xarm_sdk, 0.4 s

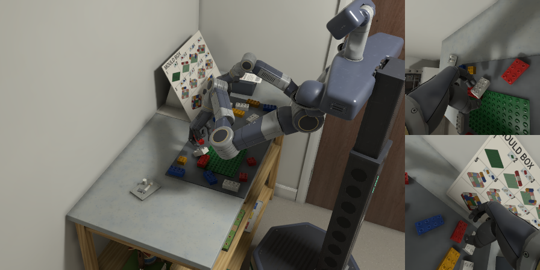R 612 -108 89, 0 0 -100, 95 30 0, 40, tips 15 20 125, 24 74 126, 7 74 125, -10 40 66, -21 39 60. L 495 208 88, -36 2 -93, -57 -80 20, 39, tips 15 -20 125, 23 -73 125, 7 -74 125, -10 -40 66, -22 -39 59. Base. Camera -300 1441 1269, 43 -66 -62, -83 -56 3
right.set_servo_cartesian([612.0, -107.9, 88.7, -180.0, 0.1, 107.3])
right.set_gripper_position(351)
right.move_thumb(15.3, 19.5, 124.5)
right.move_index(24.0, 74.5, 125.6)
right.move_middle(6.6, 73.8, 124.9)
right.move_ring(-9.7, 40.3, 66.2)
right.move_little(-21.2, 39.2, 59.9)
left.set_servo_cartesian([495.4, 208.1, 87.9, 167.7, 17.5, -39.4])
left.set_gripper_position(345)
left.move_thumb(15.1, -19.6, 124.6)
left.move_index(23.4, -73.5, 125.0)
left.move_middle(6.6, -73.6, 125.2)
left.move_ring(-10.3, -39.9, 66.1)
left.move_little(-21.6, -38.7, 59.5)
base.move(0.0, 0.0, 0.0)

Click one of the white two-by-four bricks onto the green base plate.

right.set_servo_cartesian([612.0, -109.1, 91.0, -180.1, -0.3, 119.5])
right.set_gripper_position(352)
right.move_thumb(15.4, 19.3, 124.5)
right.move_index(24.0, 74.6, 125.6)
right.move_middle(6.6, 73.9, 124.9)
right.move_ring(-9.8, 39.6, 66.0)
right.move_little(-20.6, 38.8, 59.4)
left.set_servo_cartesian([504.1, 217.3, 86.3, 169.2, 26.8, -26.0])
left.set_gripper_position(344)
left.move_thumb(15.2, -19.5, 124.6)
left.move_middle(6.5, -73.4, 125.2)
left.move_ring(-10.4, -40.0, 66.3)
left.move_little(-21.4, -38.7, 59.4)
base.move(0.0, -0.2, 0.0)
